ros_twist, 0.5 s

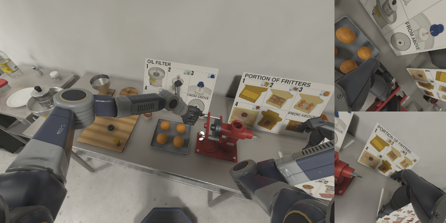R 358 -477 1071, 0 0 -100, 91 -42 0, 96, tips 15 -12 123, 21 106 124, 4 106 125, -13 107 122, -28 104 102. L 546 -176 977, -4 -96 -28, -38 -24 89, 0, tips 21 -44 80, 17 -48 124, 6 -44 74, -10 -40 66, -22 -39 60. Base. Head 0 50. Camera 111 -1 1526, 64 0 -77, 0 -100 0

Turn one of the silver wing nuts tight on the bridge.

right_twist: {linear: {x: 0.000, y: 0.000, z: 0.000}, angular: {x: 0.00, y: 0.00, z: 0.00}}
right_gripper: {position: 0.096}
right_thumb: {thumb_x: 0.000, thumb_y: 0.000, thumb_z: 0.000}
right_index: {index_x: 0.000, index_y: 0.000, index_z: 0.000}
right_middle: {middle_x: 0.000, middle_y: 0.000, middle_z: 0.000}
right_ring: {ring_x: 0.000, ring_y: 0.000, ring_z: 0.000}
right_little: {little_x: 0.000, little_y: 0.000, little_z: 0.000}
left_twist: {linear: {x: -0.004, y: -0.001, z: 0.056}, angular: {x: 0.00, y: 0.00, z: 0.00}}
left_gripper: {position: 0.000}
left_thumb: {thumb_x: 0.000, thumb_y: 0.000, thumb_z: 0.000}
left_index: {index_x: 0.000, index_y: 0.000, index_z: 0.000}
left_middle: {middle_x: 0.000, middle_y: 0.000, middle_z: 0.000}
left_ring: {ring_x: 0.000, ring_y: 0.000, ring_z: 0.000}
left_little: {little_x: 0.000, little_y: 0.000, little_z: 0.000}
cmd_vel: {linear: {x: 0.000, y: 0.000}, angular: {z: 0.000}}
head: {pan: 0.00, tilt: 0.00}
